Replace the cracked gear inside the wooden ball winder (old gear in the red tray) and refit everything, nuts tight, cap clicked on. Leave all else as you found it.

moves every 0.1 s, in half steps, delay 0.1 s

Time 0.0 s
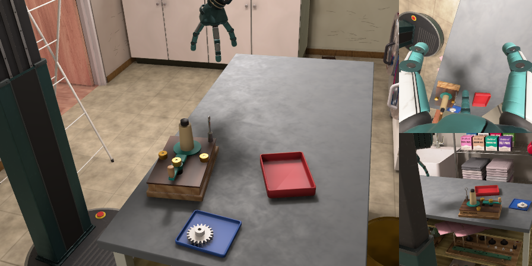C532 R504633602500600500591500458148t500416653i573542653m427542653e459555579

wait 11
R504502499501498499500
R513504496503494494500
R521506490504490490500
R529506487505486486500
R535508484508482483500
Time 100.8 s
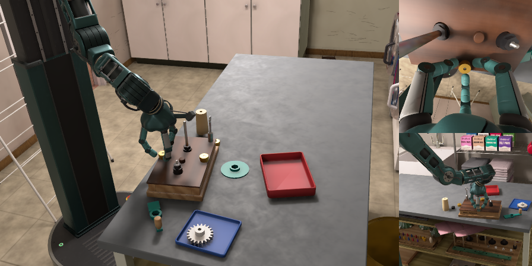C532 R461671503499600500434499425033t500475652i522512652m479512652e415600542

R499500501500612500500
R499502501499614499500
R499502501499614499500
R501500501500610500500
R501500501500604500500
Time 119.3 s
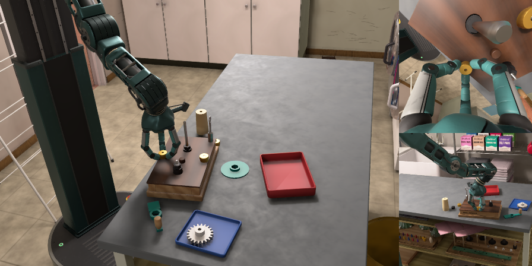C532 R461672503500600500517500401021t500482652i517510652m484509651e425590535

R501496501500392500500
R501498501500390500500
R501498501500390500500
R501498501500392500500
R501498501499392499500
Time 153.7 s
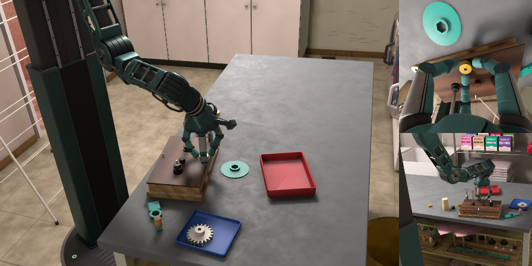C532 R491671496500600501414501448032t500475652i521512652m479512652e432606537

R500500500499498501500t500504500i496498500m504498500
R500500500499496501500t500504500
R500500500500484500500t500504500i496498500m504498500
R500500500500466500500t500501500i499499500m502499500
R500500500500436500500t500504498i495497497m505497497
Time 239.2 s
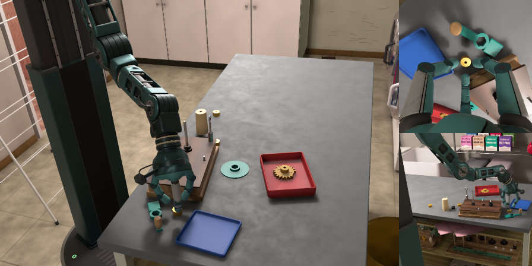C532 R472677456500600500480500598033t500475652i522512652m478513652e433601526

hold
R500512500
R500522500
R501526499
R501524499
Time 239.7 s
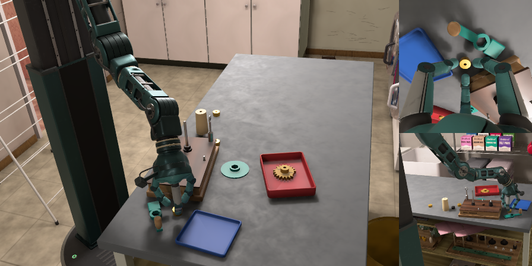C532 R472680456500600500480500598033t500475652i522512652m478513652e434601526

R500518500
R500512503
hold
R500502500
hold
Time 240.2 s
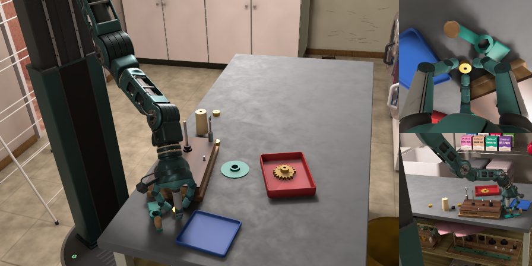C532 R472684456500600500480500598033t500475652i522512652m478513652e435600524

hold
Rt500502500i498499500m502499500
Rt500507500i494496500m506496500
Rt500511500i491495500m509495500
Rt500502499i497498499m503498499
Rt500505497i492496496m507496496
Rt500509495i487493493m512493493
hold
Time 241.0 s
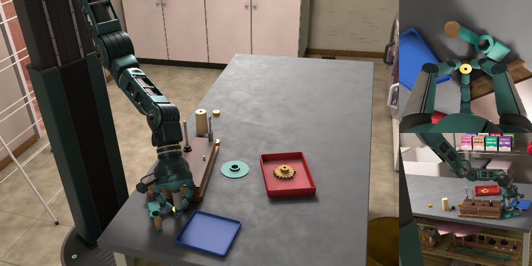C532 R472684456500600500480500598023t500480652i517510652m483510652e435600524

hold
hold
Ri489494494
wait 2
R500488500
R501474501500498500500
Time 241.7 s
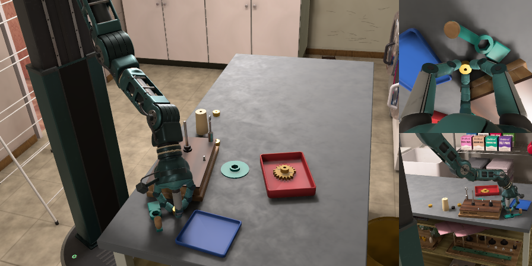C532 R472684456500600500480500598021t500481651i516509651m483510651e435600524

R504452507500490500500
R509434520500482500500
R518428542500476500500
R528434563500474500500
R538450578500472500500
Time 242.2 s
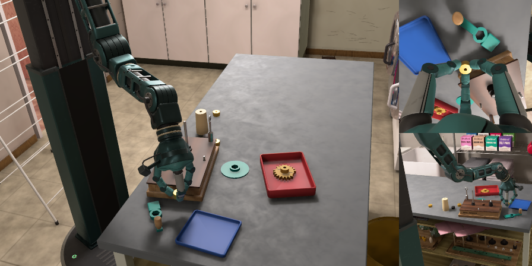C532 R474671461500600500469500595021t500481651i516509651m483510651e431605531

R544466590500472500500
R544478592501472501500
R544486590503472500500
R540494580503474500500
R534502571501478499500
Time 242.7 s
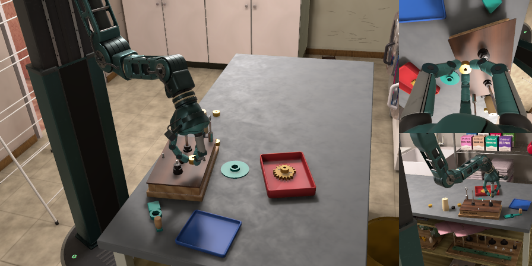C532 R485662484500600499446500584021t500481651i516509651m483510651e428610545

R525512552501484499500m511492494
R516522535500488500500
R509520517500492500500
R503514506m511492494
Rm511492494
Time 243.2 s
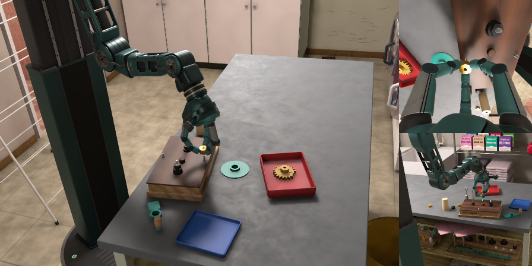C532 R491665496500600499434500575021t500481651i516509651m483510651e427612550

R499502499m511492494
Rm511492494
Rm511492494
Rm511492494
R500504500m511492494
R499510499m511492494
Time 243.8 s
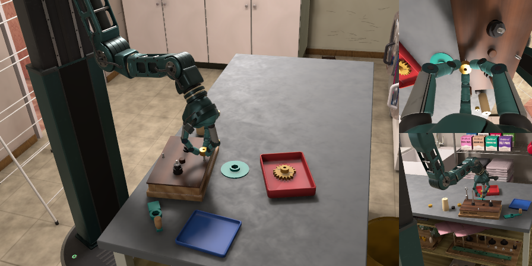C532 R491666496500600500434500575021t500481651i516509651m483510651e427612550

R499518499m511492494
R500522500m511492494
R500518500m511492494
R500512500m511491494
R500506500500502500500m510491494
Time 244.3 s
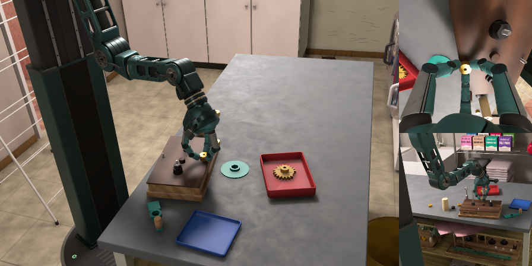C532 R491671496500600500434500575021t500481651i516509651m483510651e427612550

R500502500500504500500i490493495m511491494
R500500500500516500500m511491494
R500500500500534500500m511491494
R500500500500564500500m510491494
R500500500500592500500m510491494
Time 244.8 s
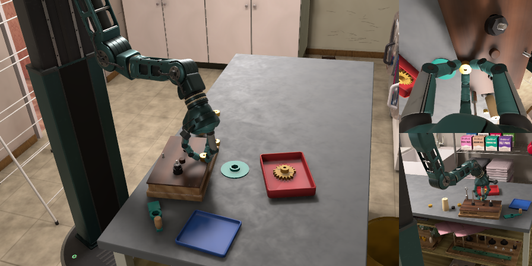C532 R490671496500600500449500586021t500481651i516509651m483510651e428611550

R500500500500608500500m510491494
R500500500500612500500i490493495m510491494
R501500499500614500500i490493495m510491494
R501500499501614501500m510491494
R501500499500614503500m510491494
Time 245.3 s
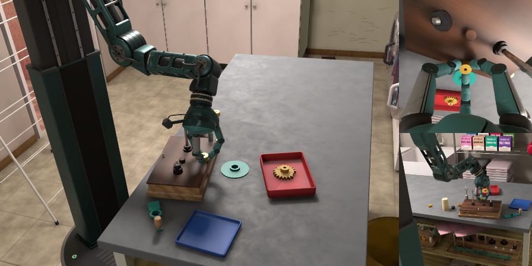C532 R490671496500600500544500590021t500481651i516509652m483510651e440607546

R501500499499614501500i490493494m510491494
R501500499500614500500i490493494m510491494
R500500497501614499500i490493494m510491494
R500500497501616499500i490493494m510491494
R500500497500616500500i490493494m510491494
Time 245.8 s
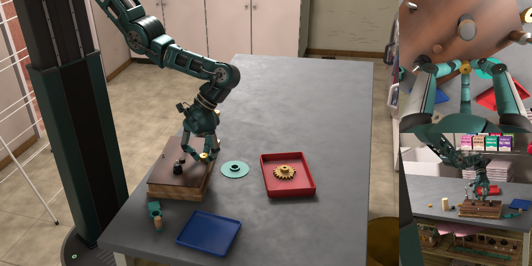C532 R491671496500600500600500508021t500481651i516509651m483510651e455594534

R500500497500614500500i490493495m510491495
R500500497501614499500i490493495m510491495
R500500497500616497500i490493495m509491495
R500500497500616497500i489493495m509491494
R500500497500616497500i490493495m509491495
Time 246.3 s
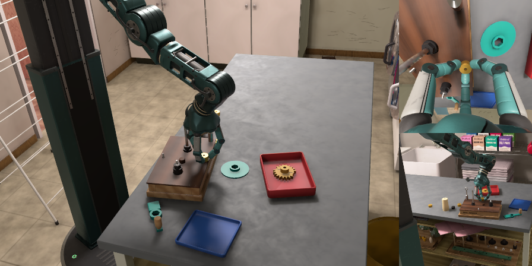C532 R491671496498600499558500418021t500481651i516509651m484509651e458583522

R500500497500616497500i490493495m509491495
R500500497500616497500i490493495m509491495
R500500497499616496500i490492495m509491495
R499500499499616496500i490493495m509491495
R499500499499616496500i490493495m509491494
